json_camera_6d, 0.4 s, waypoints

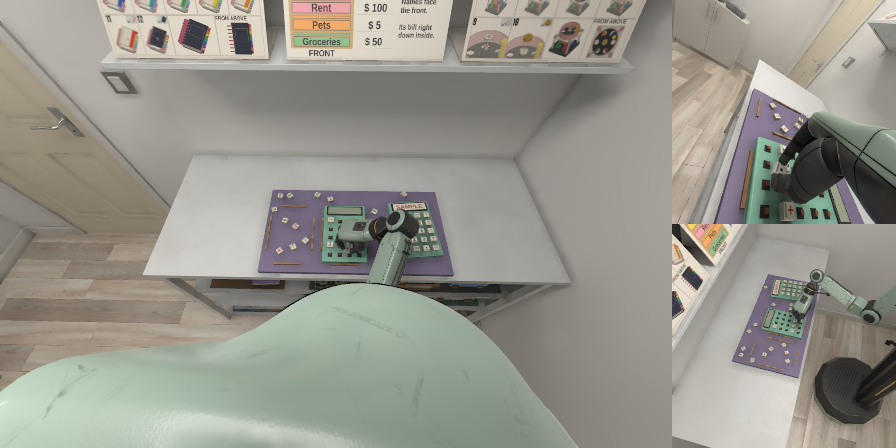R 42 84 916, -8 49 87, -92 -37 13, 6, tips 20 39 148, 21 74 150, 8 54 76, -14 52 67. Base. Camera 1754, 0 -53 -85
{"arm": {"position": [0.042, 0.084, 0.916], "rotation": [-0.387, 0.788, -0.479, -0.919, -0.373, 0.129], "gripper": 0.006, "thumb": [0.020, 0.039, 0.148], "index": [0.021, 0.074, 0.150], "middle": [0.008, 0.054, 0.076], "ring": [-0.014, 0.052, 0.067]}, "base": [0.000, 0.000, 0.000]}

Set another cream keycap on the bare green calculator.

{"arm": {"position": [0.049, 0.091, 0.923], "rotation": [-0.105, 0.848, -0.519, -0.991, -0.135, -0.020], "gripper": 0.000, "thumb": [0.022, 0.054, 0.144], "index": [0.023, 0.060, 0.145], "middle": [0.008, 0.054, 0.076], "ring": [-0.014, 0.052, 0.067]}, "base": [0.000, 0.000, 0.000]}
